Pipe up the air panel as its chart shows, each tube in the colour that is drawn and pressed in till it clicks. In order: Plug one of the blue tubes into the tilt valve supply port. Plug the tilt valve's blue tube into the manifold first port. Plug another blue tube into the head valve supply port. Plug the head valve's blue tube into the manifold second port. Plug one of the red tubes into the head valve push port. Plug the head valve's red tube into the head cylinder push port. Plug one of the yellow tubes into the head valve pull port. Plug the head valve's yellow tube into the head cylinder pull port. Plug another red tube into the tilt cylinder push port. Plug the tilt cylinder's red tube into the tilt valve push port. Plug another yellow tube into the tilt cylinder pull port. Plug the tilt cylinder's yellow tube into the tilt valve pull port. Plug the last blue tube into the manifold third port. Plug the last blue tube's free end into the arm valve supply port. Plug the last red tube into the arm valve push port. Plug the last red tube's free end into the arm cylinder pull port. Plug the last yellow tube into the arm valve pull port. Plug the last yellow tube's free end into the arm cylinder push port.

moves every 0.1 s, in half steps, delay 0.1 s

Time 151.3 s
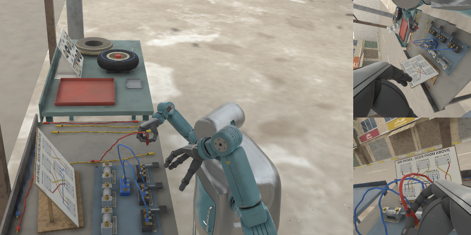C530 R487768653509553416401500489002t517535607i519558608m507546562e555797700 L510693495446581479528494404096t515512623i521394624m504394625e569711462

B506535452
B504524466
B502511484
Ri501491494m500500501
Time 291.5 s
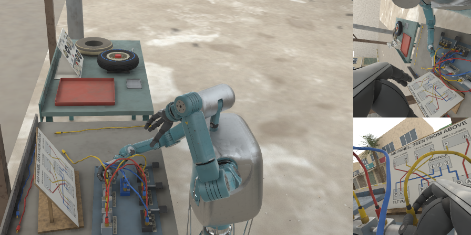C530 R440813633508541409405475480001t522536605i518559608m507545563e514805727 L491693551443581487513494401096t515512623i521394624m504394625e544711510

R504506499t498512493i502487493
R502498498t500504498i501496498
Rt500499500i500501500
R504498503t500499500
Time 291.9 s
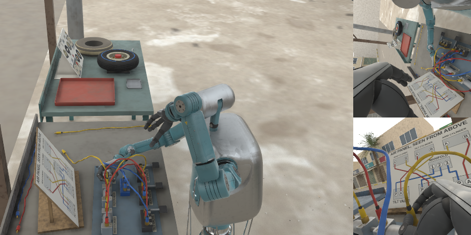C530 R440812633508542410405476480001t522536606i518559608m507545563e514805727 L491693551443581487513494401096t515512623i521394624m504394625e544711510

R500490520t500498501i500501500
R497480544502500500500t500497500i500501499
R494468570508500502500t499494501i499505499m500499502
R491462588516500501500t497493501i499506500m500498506
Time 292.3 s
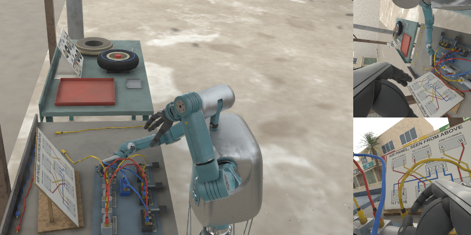C530 R440810639508543410405476479005t522533606i518562608m507545563e515803731 L491693551443581487513494401096t515512623i521394624m504394625e544711510

R486464593528500503500m500498507
R480468590538500505500t497497500m500499507
R473476588542502504500m499500505
R469482588542502504500m499501504
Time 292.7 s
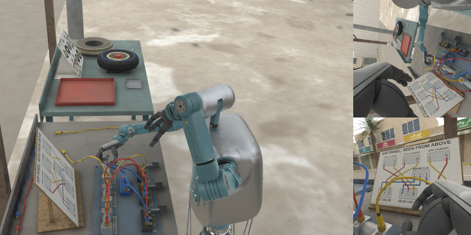C530 R436803659506562422406478475012t519527607i517567608m507543571e515791743 L491693551443581487513494401096t515512623i521394624m504394625e544711510

R466486581540502506500t499500500
R468488571536502505500
R472492558530502504500
R477494546524500503500
